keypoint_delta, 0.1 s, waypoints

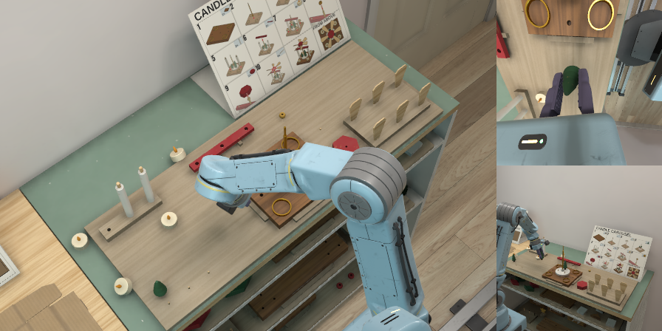R -66 1268 729, 19 94 28, 81 1 -58, 23. Base. Camera 1400, -4 84 54, 100 5 0

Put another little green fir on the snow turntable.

R548487537514500489480500517 B500500500
